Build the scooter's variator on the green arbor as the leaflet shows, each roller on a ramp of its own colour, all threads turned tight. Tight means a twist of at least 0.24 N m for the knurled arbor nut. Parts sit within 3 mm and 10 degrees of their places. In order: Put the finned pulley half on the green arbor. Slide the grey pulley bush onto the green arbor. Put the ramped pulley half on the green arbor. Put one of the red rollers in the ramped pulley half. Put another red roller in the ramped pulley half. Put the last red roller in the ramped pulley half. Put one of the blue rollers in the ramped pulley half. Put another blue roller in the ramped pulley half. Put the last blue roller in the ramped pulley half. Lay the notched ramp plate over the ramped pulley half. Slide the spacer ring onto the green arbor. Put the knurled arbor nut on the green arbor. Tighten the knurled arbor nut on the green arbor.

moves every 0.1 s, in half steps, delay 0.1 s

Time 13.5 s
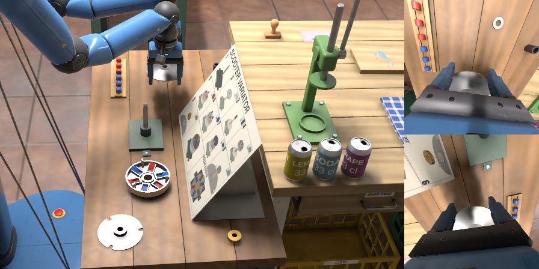C541 R484767610500600500400500493075e427709558 L483767640500600501600500507075e404717637

R482460428 L480464402
R482466426 L480468400
R482470424 L480472398
R480472422504500500500 L480476396
R480476422 L478478396
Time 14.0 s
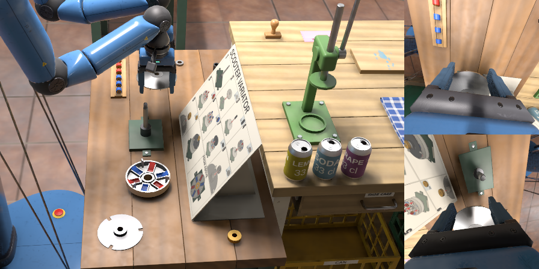C541 R480759589500600500400500493075e416716543 L478759619500600501600500507075e401717632

R482478422 L480480396
R482484424 L480484398
R484490432 L482490406
R488502454 L488502428
R494512478 L492512452
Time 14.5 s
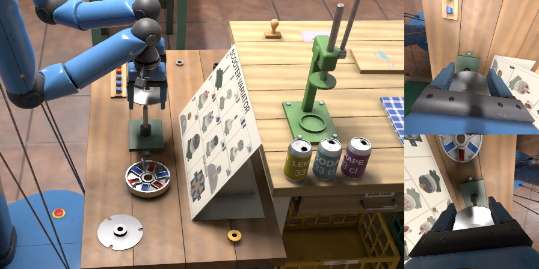C541 R475755564500600500400500493075e405719533 L473755594500600501600500507075e403717627

R498516496 L496514472
R500512508 L500512482
hold
hold
hold
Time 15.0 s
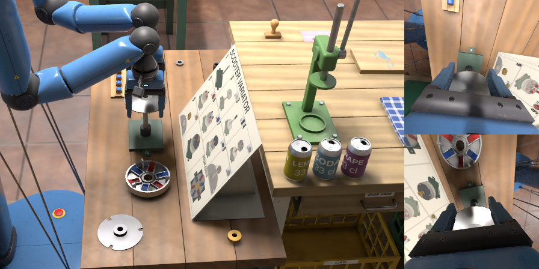C541 R474758561500600500400500493075e402719531 L472758591500600500600500507075e402717626

hold
hold
hold
R502504512 L500504486
R502512510506500500500 L500510484
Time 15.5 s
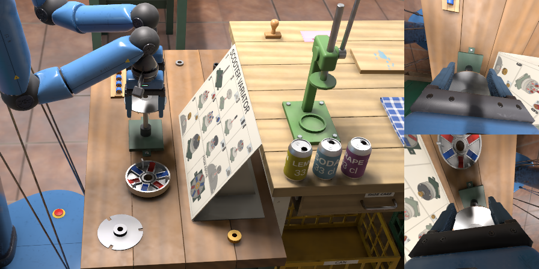C541 R474758561500600500400500493075e402719531 L472758591500600500600500507075e402717626

R502514510 L500512484
R502514510 L500512486
R500516512 L500516486496502500500
R500520512 L498520488
R500524512 L500524488
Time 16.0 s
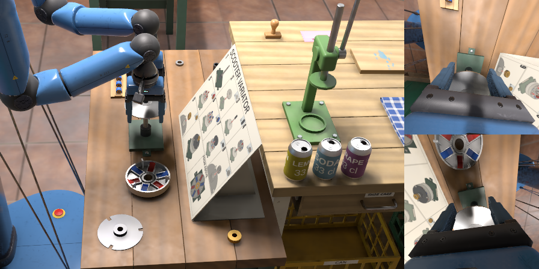C541 R474763561500600500400500493075e402719531 L472763590500600501600500507075e402717626

R502530512 L500530488
R502542512 L500542486
R502552512 L500552486
R500552512 L500552486
R502544512 L500544488
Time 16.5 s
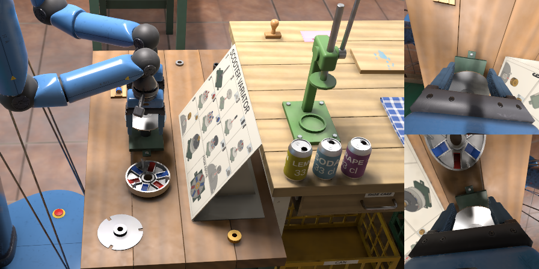C541 R474774561499600500400499493075e400719530 L472773590499600501600501507075e401717626

R502530512 L500530488
R502518512 L500518488
hold
L500500486
hold
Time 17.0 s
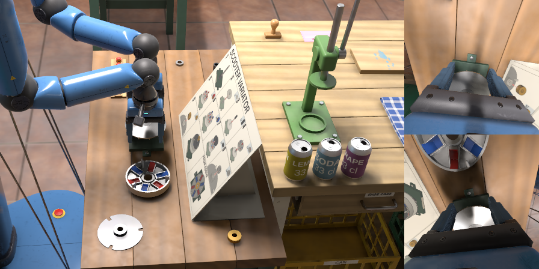C541 R474781561500600500400500493075e400719530 L472781590500600501600500507075e401717626

hold
R502500500504500500505 L500500500494502498505
R504496486504502500500 L500498512494500498500
R504486466504514500500 L506488528496494500500
R502476448502528500500 L518478544496486500500
R502474418500558500500 L538478568494472498500
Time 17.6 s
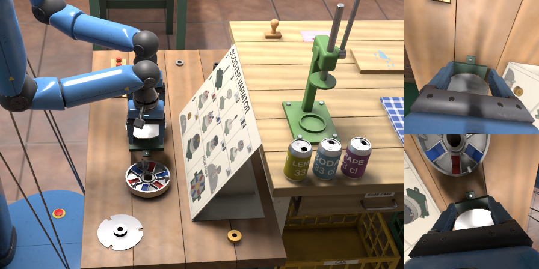C541 R475780557500600502400500497074e399719530 L473780593500600498600500509080e400717628

R504478392498586500500 L560482592492456498500
R504484386498600502500 L572486600490444496500
R504488388498606502500 L578488602488438494500
R504490386496606502500 L580490602488432492500
R504492384496604502500 L580492602490430490500
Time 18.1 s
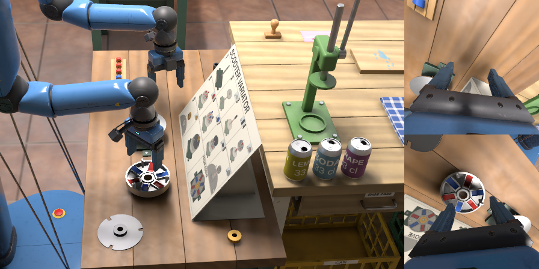C541 R476775530501600502427499568080e395719529 L489775617506599490587500550080e406716633

R504492396498586502500 L578494600492430490500
R502494412498562502500 L580494600492430488500
R502496438498538500500 L582494600494436488500
R500498464498520500500 L580494600496442488500
R500498486 L570496588498454490500
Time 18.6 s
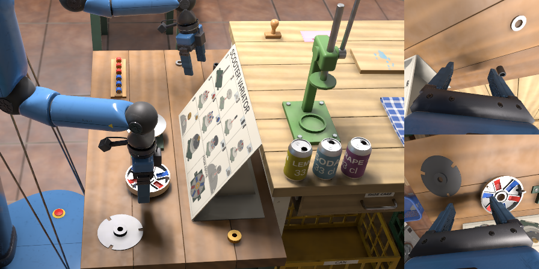C541 R476773505500600501488499599080e400719528 L511774645522597490539501592080e419712640

R500498496 L556498570500468492500
L536498546502482496500
L520496526502490498500
L510496510
hold
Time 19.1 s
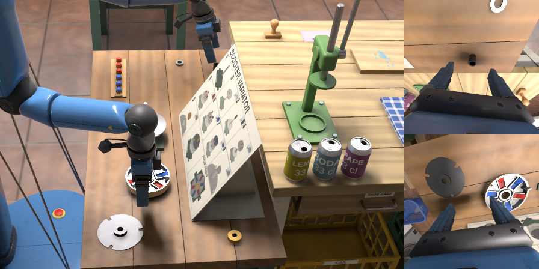C541 R476773503500600500491500600080e400719527 L524773662529596496512500599080e430706646

hold
hold
hold
L510522496500500500460
L520542494
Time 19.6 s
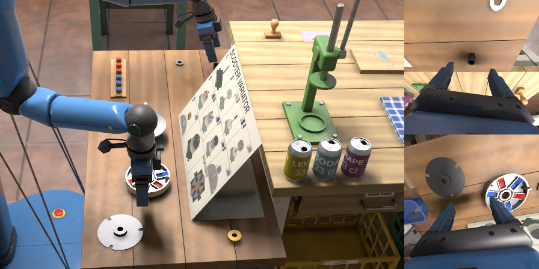C541 R476773503500600500491500600080e400719527 L524773662529596497512500599080e430706646

L516540496
L506530498
L502528498
L502526500
L500524500
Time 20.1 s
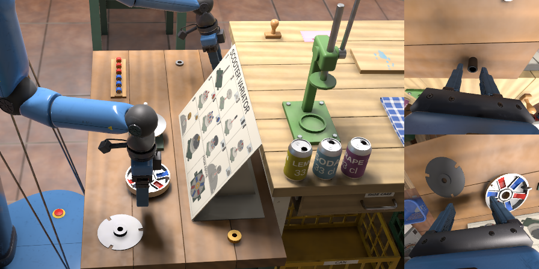C541 R477773503500600500491500600080e400719527 L528784661529596497512500599040e436702647

L498520500
L500510500
hold
hold
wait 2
R500500500500500500460 L498500500500500500460
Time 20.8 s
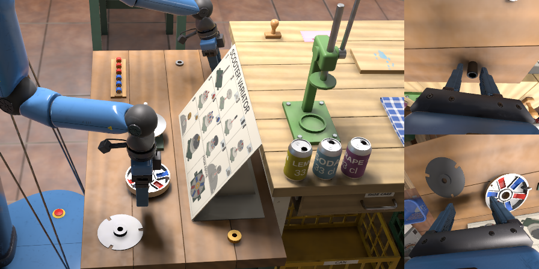C541 R476773503500600500491500600080e400719527 L527787661529596497512500599040e438700648

R500500500500500500460
R500500500500500500460
hold
hold
R500500500500500500460
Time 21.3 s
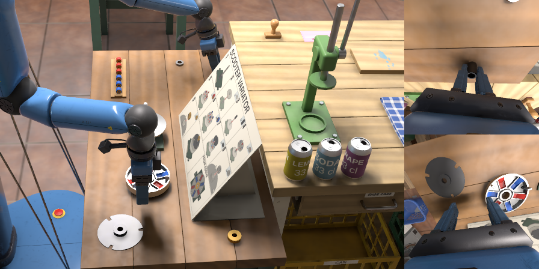C541 R476773503500600500491500600059e401719527 L527787661529596497512500599022e438700648

hold
hold
hold
hold
L498490496
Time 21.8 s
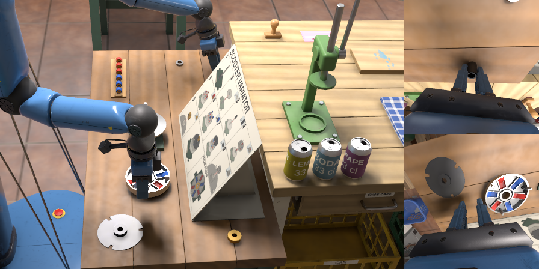C541 R477773503500600500491500600026e401719527 L527787661529596497512500599022e438700648

R498498500 L492472486
L478458464500502500500
L458450434
L444450414500504500500
L438452402
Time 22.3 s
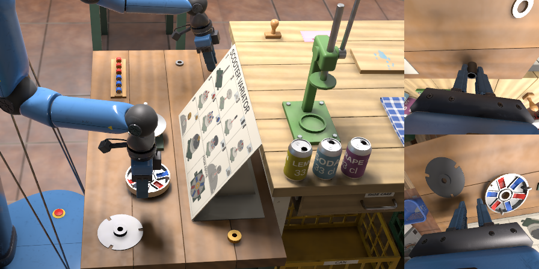C541 R476773503500600500491500600026e400719527 L523779653529596497513500599022e428707643

L436454396498504500500
L436456396498506500500
L434458396500506500500
L434460394500506502500
L434462394498506502500
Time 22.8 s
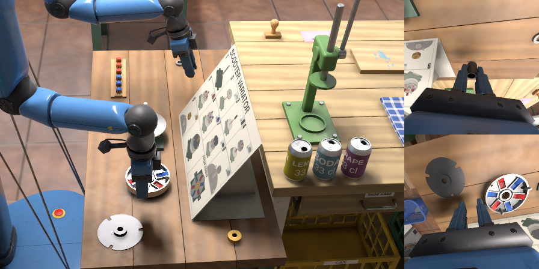C541 R476773503500600500491500600026e400719527 L505767626530595496517499599022e408716634

L434462394498506500500
R500500500 L432464392
L432466392500504502500
L434470394498506502500
L438476396
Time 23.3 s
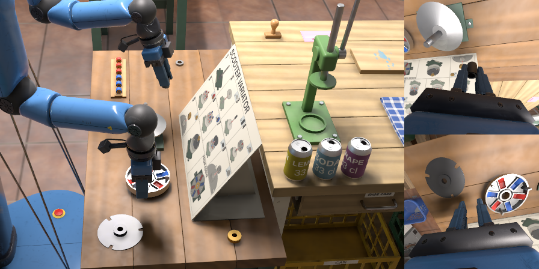C541 R476773503500600500491500600026e400719527 L485756594529595494522499598022e398718630

L444484410500504500500
L460492434
L476502458
L486508478
L494508492
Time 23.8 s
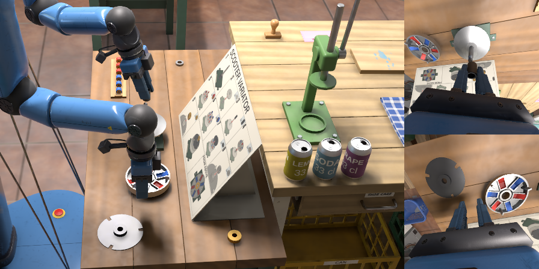C541 R476773503500600500491500600026e400719527 L474753576529595494524499597022e395718627

L498504498
hold
hold
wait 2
L500508498
L502516498
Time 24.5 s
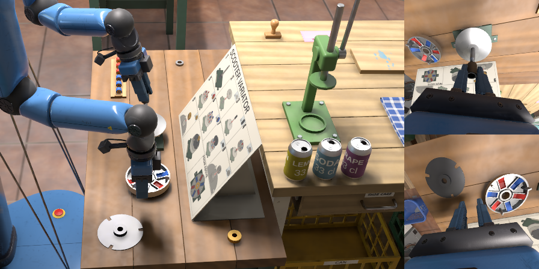C541 R476773503500600500491500600026e400719527 L474754575529595493524499597022e395718627

L502520500
L500524500
L498530500
L500536500
L500548500
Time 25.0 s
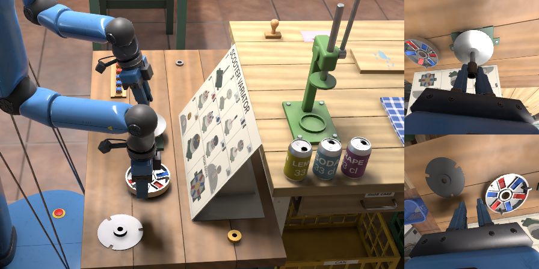C541 R476773503500600500491500600026e400719527 L474761575529595494524499597022e394718627

L500556500498500500500
L500546500
L500528500
L498512500
hold
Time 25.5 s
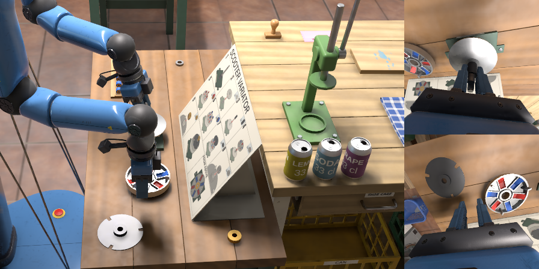C541 R476773503500600500491500600026e400719527 L474773575529595493524500597022e393718628

hold
L500500500
L500500500500500500510
L500500500500500500507
hold
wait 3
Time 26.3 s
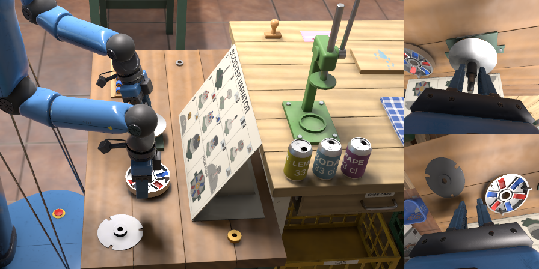C541 R476773503500600500491500600026e400719527 L474773575529595493524500597029e393718628

R500498506 L500496500
R498498532500496498500 L500472500
R494496564500488494500 L500440500
R490494600502478488500 L498404500502496504500
R488494622504470484500 L496382504502492508500
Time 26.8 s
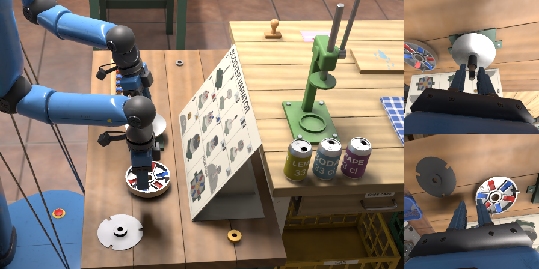C541 R476772513503600500484500599026e397719528 L474764575529596493524500597029e393718628

R488494618504472484500 L492382514502490508500
R492494598504478488500 L488404530502490508500
R496496568504486492500 L480450558502490510500
R498498540504492496500 L470498584502490510500
R498500518 L462536604502488512500
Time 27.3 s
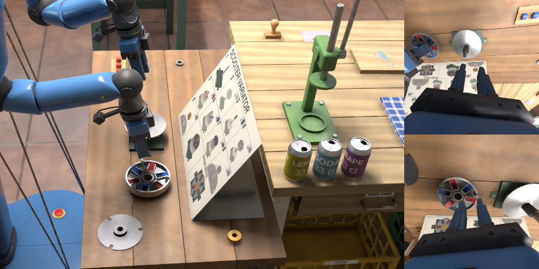C541 R473771537513599504466501594026e386719528 L471741582523597496516500599029e398718626

L456554614502486512500
L456560614502484512500
L456562612502484514500
L456562612502486512500
L456560612502486512500
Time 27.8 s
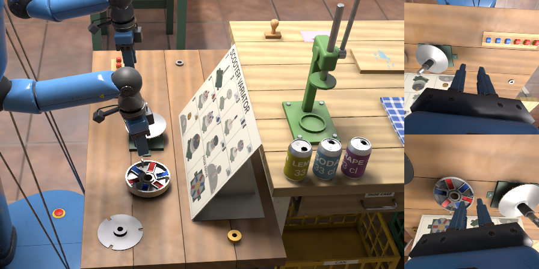C541 R473771540514599505464500593026e386719528 L458756615510599499502501600029e380719637

L458558614502486512500
L458556612502488510500
L462548596502492506500
L470536578502494504500
L482524554502496504500
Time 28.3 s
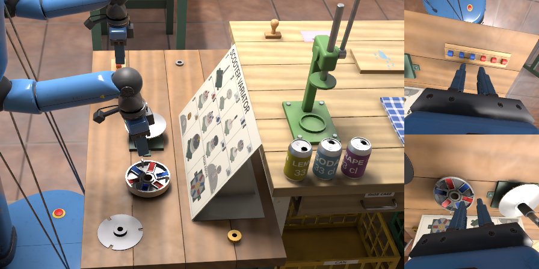C541 R473771540514599506464500593026e386719528 L447771643502600499491501600029e368718634

L490514532
L496506514
hold
hold
hold
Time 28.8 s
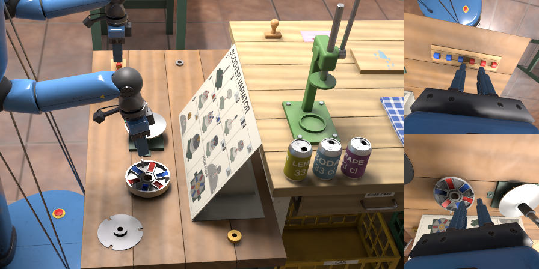C541 R473771539514599506464500593026e386719528 L445773649500600500490500599029e367718632

R504520506
R508540508
R506540506
R502532504
R500526502
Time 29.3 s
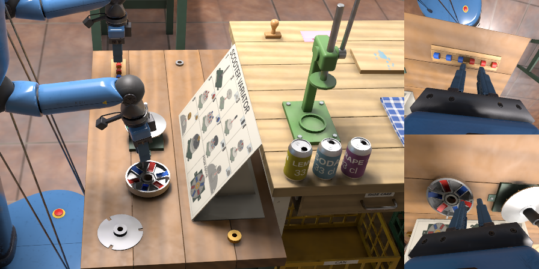C541 R474778541514599505464500593026e387719528 L445773649500600500490500599029e367718632

R500524500
R500522500
R500518500
R500510500
hold
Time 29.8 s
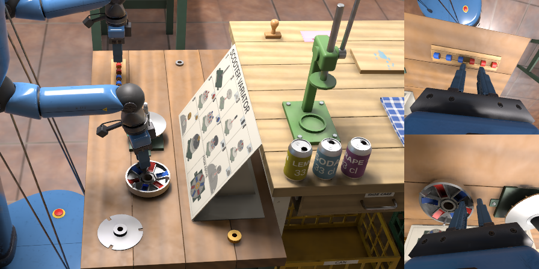C541 R474784541514599505464500593026e387719528 L445773649500600500490500599029e367718632

hold
hold
hold
hold
R500500500500500500474 L500498500500500500494
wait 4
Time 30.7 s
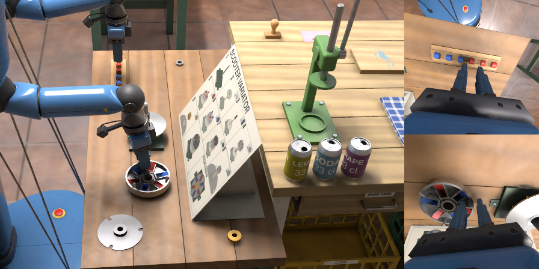C541 R474785541514599505464500593022e387719528 L445773649500600500490500599023e367718632

hold
R500496500
R500472500500504500500
R500442504498512498500 L500500500
R502412520498524498500
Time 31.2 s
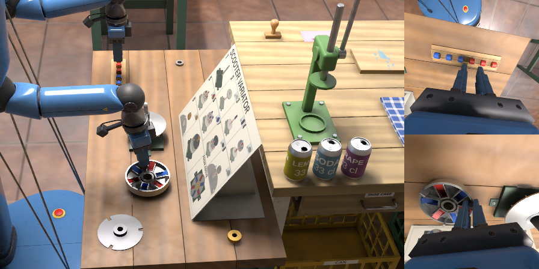C541 R474782541514599506465499594011e387719528 L445773649500600500490500599023e367718632

R504392542500534500500
R510398568500544500500
R512416592500550500500
R514434608500550500500
R514448614500548500500
